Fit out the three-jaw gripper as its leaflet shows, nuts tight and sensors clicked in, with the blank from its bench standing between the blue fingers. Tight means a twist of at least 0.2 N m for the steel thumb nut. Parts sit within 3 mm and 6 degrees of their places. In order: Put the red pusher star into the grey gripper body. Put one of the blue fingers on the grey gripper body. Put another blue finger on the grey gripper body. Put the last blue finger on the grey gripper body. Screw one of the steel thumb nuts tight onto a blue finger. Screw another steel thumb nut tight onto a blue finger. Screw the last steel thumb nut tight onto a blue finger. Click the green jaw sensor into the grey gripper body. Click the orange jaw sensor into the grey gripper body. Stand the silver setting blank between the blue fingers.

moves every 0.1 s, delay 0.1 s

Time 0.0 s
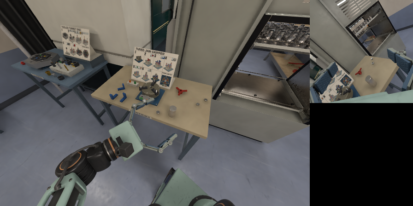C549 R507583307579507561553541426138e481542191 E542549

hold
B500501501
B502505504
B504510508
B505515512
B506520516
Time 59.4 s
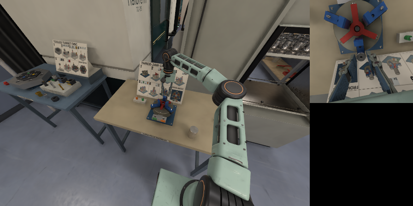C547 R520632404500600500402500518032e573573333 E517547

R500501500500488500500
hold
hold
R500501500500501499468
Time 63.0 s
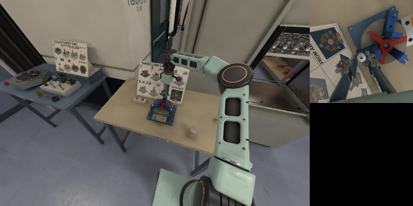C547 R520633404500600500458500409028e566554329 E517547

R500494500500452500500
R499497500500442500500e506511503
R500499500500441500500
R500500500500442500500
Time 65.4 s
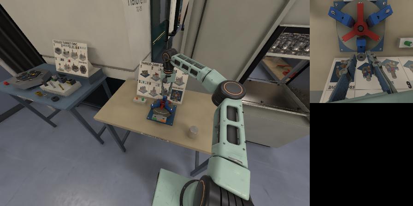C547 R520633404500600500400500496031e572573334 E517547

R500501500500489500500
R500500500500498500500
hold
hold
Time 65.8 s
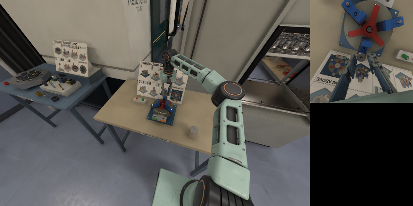C547 R520633404500600500403500476032e573574334 E517547

R500501500500501500468
R500502500500505500500
R500501500500525500500
R500501500500547500500
R500501500500556500500e500498500
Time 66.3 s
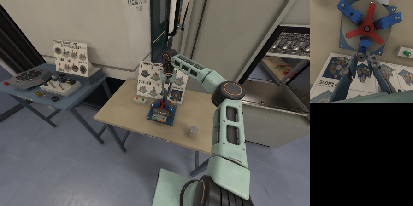C547 R520634404500600500401500485026e573574334 E517547

R500500500500558500500
R500500500500559500500
R500500500500559500500
R500500500500559500500
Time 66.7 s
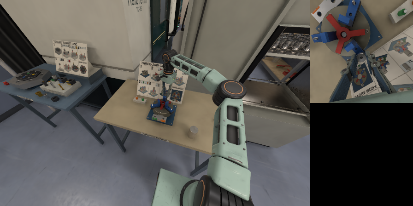C547 R520634404500600500431500572026e573572333 E517547

R500500500500559500500e499496500
R500500500500559500500
R500500500500559500500
R500500500500558500500
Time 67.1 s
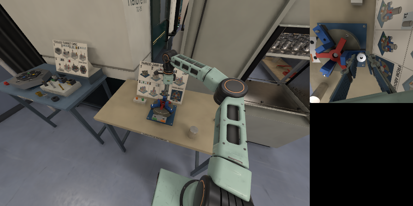C547 R520634404500600500514500599026e572570333 E517547

R500500500500559500500e498495499
R500500500500560500500
R500500500500560500500
R500500500500558500500
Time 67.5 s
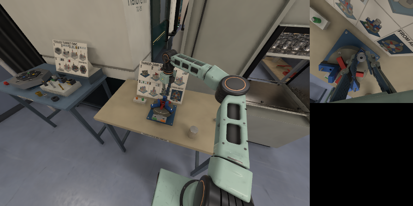C547 R520634404500600500586500551026e571566332 E517547

R500500500500559500500e497494500
R500500500500559500500
R500500500500559500500
R500500500500559500500
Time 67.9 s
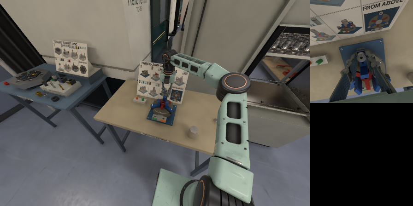C547 R520634404500600500594500465026e570563331 E517547

R500500500500559500500
R500500500500559500500e496493499
R500500500500560500500
R500500500500559500500
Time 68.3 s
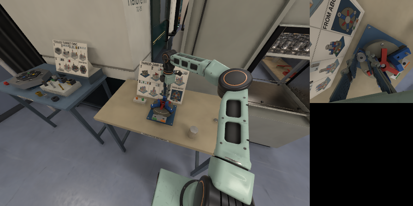C547 R520634404500600500531500405026e568559330 E517547

R500500500500554500500
R500500500500533500500
R500500500500511500500
hold
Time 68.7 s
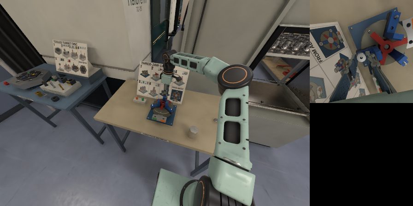C547 R520634404500600500459500409026e566555329 E517547

hold
R500498500500500500510
R500496500500496500506
R500493500500475500500
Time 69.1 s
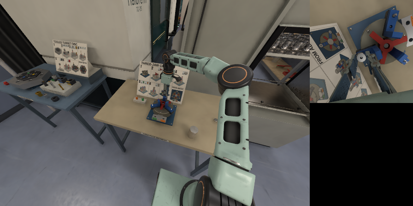C547 R520634404500600500457500410026e566555329 E517547

R500494500500453500500e504508503
R500498500500443500500e506512504
R500500500500441500500
R500500500500441500500
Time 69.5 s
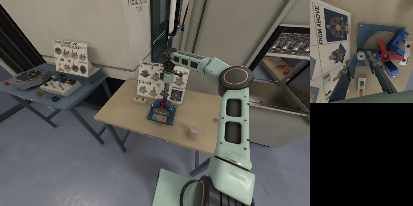C547 R520632404500600500515500401032e568557330 E517547

R500501500500441500500
R500501500500441500500
R500500500500442500500e504511503
R500500500500442500500
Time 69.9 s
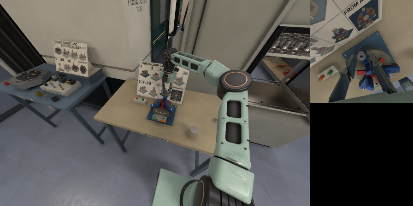C547 R520632404500600500581500442032e569561331 E517547

R500500500500441500500
R500500500500441500500
R500500500500441500500
R500501500500441500500e503510502
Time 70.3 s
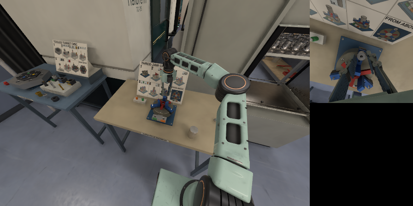C547 R520632404500600500593500537032e571565332 E517547

R500501500500442500500
R500500500500441500500
R500500500500441500500
R500500500500441500500
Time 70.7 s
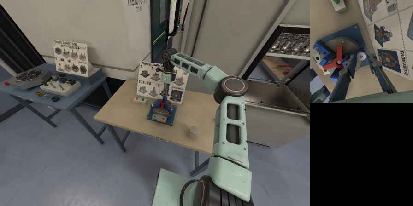C547 R520632404500600500529500596032e571568333 E517547

R500500500500441500500e502508501
R500500500500441500500
R500501500499441500500
R500501500500441500500
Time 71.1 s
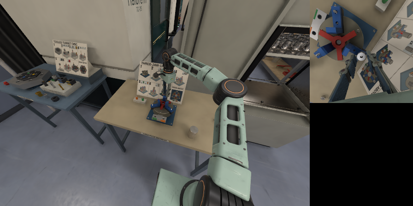C547 R520632404500600500443500582032e572571333 E517547

R500503500500441500500e502508501
R500504500500441500500
R500505500500445500500
R500503500500466500500
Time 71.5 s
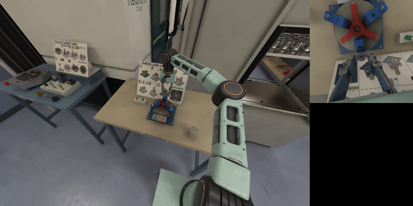C547 R520633404500600500400500507032e573574334 E517547

R500501500500489500500
hold
hold
R500501500500500500468
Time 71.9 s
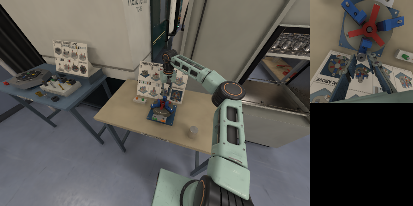C547 R520634404500600500403500476032e573574334 E517547

R500502500500504500500
R500501500500525500500e500503501
R500501500500547500500
R500500500500557500500
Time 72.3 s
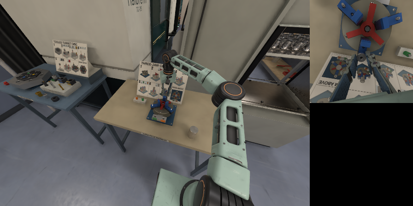C547 R520634404500600500400500492026e573575334 E517547

R500500500500559500500
R500500500500560500500
R500500500500560500500e499498500
R500500500500560500500
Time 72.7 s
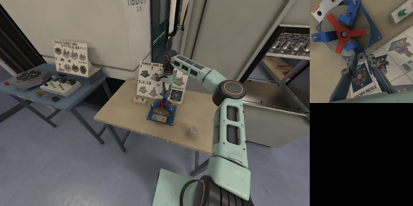C547 R520634404500600500430500572025e573572333 E517547

R500500500500558500500
R500500500500558500500
R500500500500559500500
R500500500500560500500e499495499
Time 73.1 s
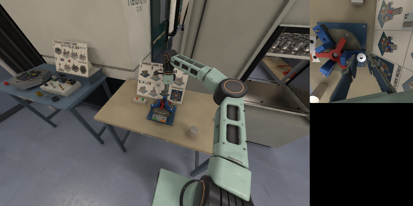C547 R520634404500600500513500599025e572570333 E517547

R500500500500559500500
R500500500500558500500
R500500500500559500500
R500500500500559500500e498494499
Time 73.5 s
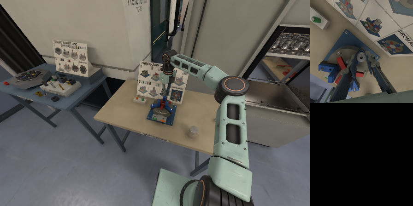C547 R520634404500600500586500552025e571567332 E517547

R500500500500559500500
R500500500500558500500
R500500500500559500500
R500500500500559500500e497493499
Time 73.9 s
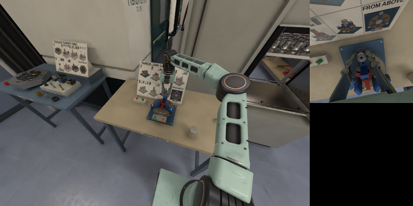C547 R520634404500600500594500465025e570564332 E517547

R500500500500558500500
R500500500500559500500
R500500500500559500500
R500500500500559500500e495492499
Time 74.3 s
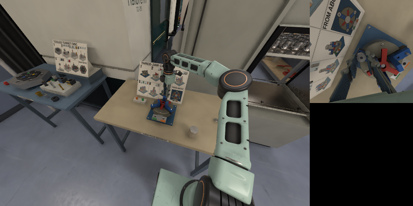C547 R520634404500600500531500405025e569560330 E517547

R500500500500554499500
R500500500499533500500
R500500500500511500500
R500500500500502500500
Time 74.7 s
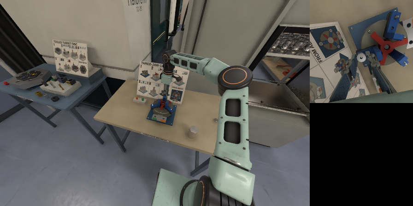C547 R520634404500600500459500409025e567556330 E517547

hold
R500499500500500500510
R500498500500500500506
R500496500500496500500
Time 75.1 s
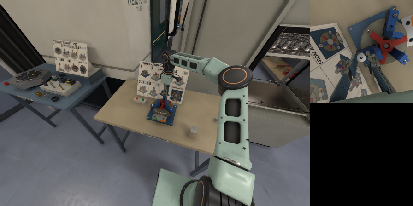C547 R520634404500600500457500409028e567556330 E517547

R500495500500475500500
R500495500500453500500
R500498500500443500500
R500499500500441500500e505512504
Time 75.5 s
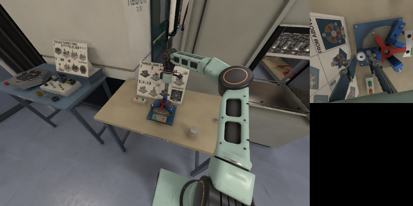C547 R520632404500600500493500400032e568557330 E517547

R500500500500440500500
R500501500500442500500
R500500500500442500500
R500500500500441500500
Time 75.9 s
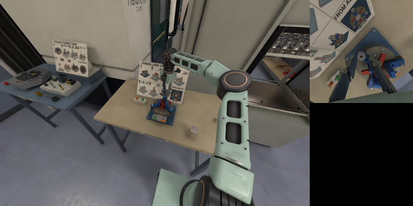C547 R520632404500600500574500433031e569561331 E517547

R500500500500441500500e504510502
R500501500500442500500
R500500500500441500500
R500500500500441500500
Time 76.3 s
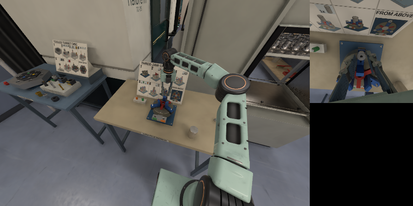C547 R520632404500600500599500515032e571565332 E517547

R500500500500441500500e503509501
R500500500500442500500
R500501500500441500500
R500500500500441500500
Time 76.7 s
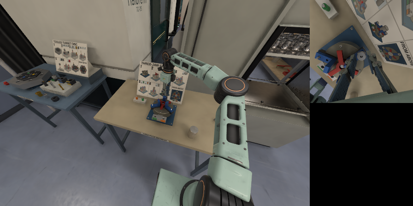C547 R520632404500600500550500587032e572568333 E517547

R500500500500441500500e501508502
R500500500500441500500
R500501500499441500500
R500500500500441500500
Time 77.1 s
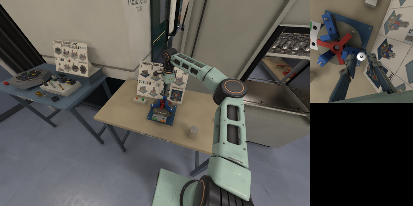C547 R520632404500600500463500593031e572571333 E517547

R500501500500441500500
R500503500500441500500e501509502
R500504500500441500500
R500505500500445500500
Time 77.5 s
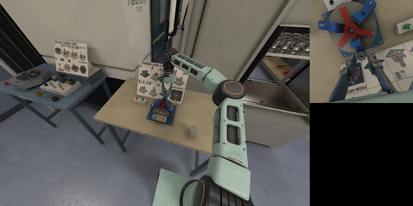C547 R520632404500600500404500529032e572573334 E517547

R500503500500466500500
R500501500500488500500
hold
hold
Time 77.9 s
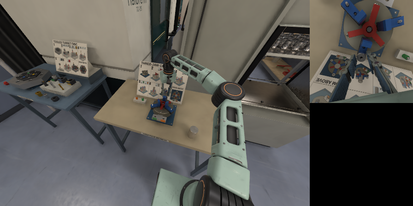C547 R520634404500600500403500477031e573575334 E517547

R500501500500500500468
R500502500500504500500
R500502500500525500500
R500500500500548500500e500499500
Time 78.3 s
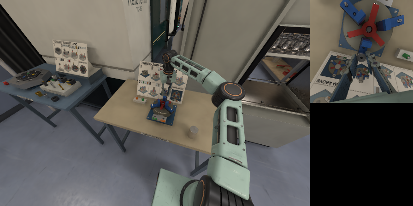C547 R520634404500600500401500483026e573575334 E517547

R500500500500558500500
R500500500500558500500
R500500500500559500500
R500500500500558500500e499497500
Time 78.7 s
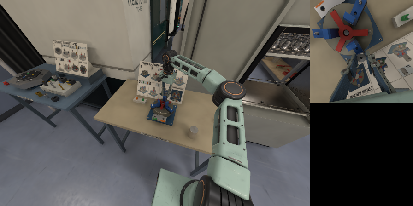C547 R520634404500600500423500564025e573574334 E517547

R500500500500559500500
R500500500500559500500
R500500500500559500500
R500500500500558500500e499496499
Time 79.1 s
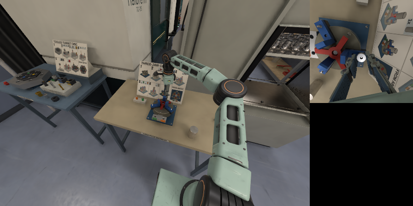C547 R520634404500600500491500600025e572571333 E517547

R500500500500559500500
R500500500500559500500
R500500500500559500500
R500500500500559500500e499495499
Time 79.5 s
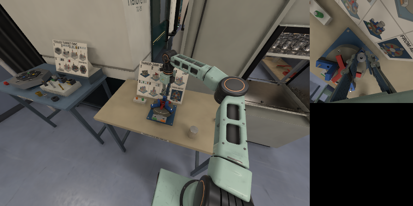C547 R520634404500600500580500560025e572568333 E517547

R500500500500558500500
R500500500500559500500
R500500500500560500500
R500500500500560500500e498493498
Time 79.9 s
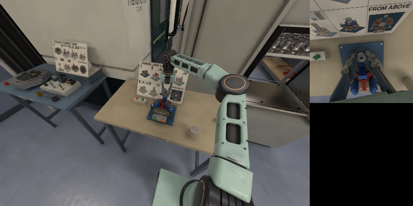C547 R520634404500600500597500475025e571565332 E517547

R500500500500558500500
R500500500500559500500
R500500500500560500500
R500499500500560500500e496492499
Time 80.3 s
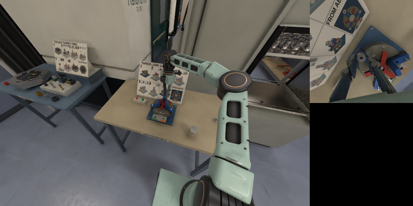C547 R520634404500600500542500409027e570561331 E517547

R499499500500560500500
R500499500499556500500
R500500500499535500500
R501500500500513500500
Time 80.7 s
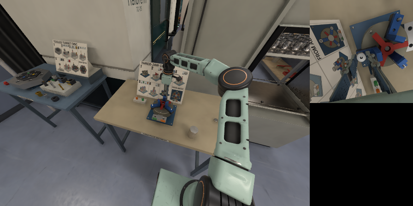C547 R520634404500600500462500407026e568558330 E517547

hold
hold
R500500500500501500510
R500500500500501500507
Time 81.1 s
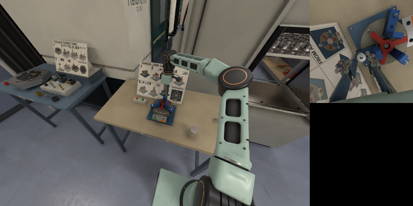C547 R520634404500600500458500409025e568557330 E517547

hold
hold
R500498500
R500493500
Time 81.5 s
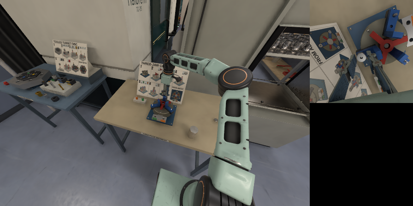C547 R520634404500600500457500410033e568557330 E517547

R501486499500499500500
R503478499500498500500
R508474498500495500500
R522480493500487500500
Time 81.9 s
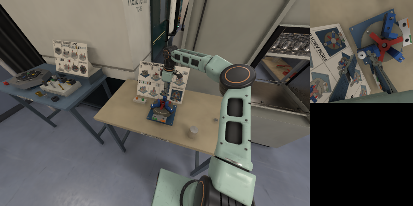C547 R520628404500600500459500409033e567554329 E517547

R538492488500478500500e530497486
R551504485499471500500e541503481
R558511482499466500500e545506477
R561513481500464500500e546508474
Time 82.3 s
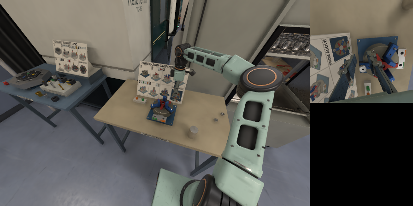C547 R539625398500600500495500400033e579552322 E517547

R561514481500464500500
R561514481499463500500
R560514482499464500500
R562514482500464499500e533516472
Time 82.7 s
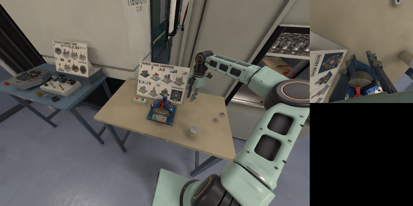C547 R566631390499600500549501413033e598556310 E517547

R562514481500463500500
R560514481499464500500
R561513481500463499500
R562514481500463499500e521517474
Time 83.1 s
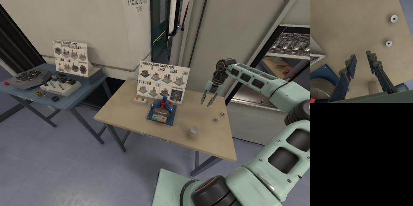C547 R590636383499600500584501445033e612563297 E517547

R562513481500464499500e518518478
R561514482500464500500e515517480
R560514482500464500500e513518480
R554515483500467499500
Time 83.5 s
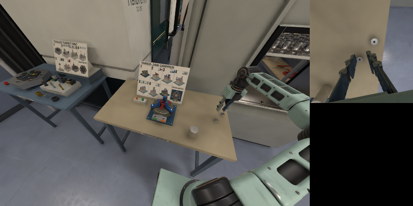C547 R621643373499600500600501504033e620571286 E517547

R545515486500472499500
R530513491500481499500
R516510495500490499500
R506505498
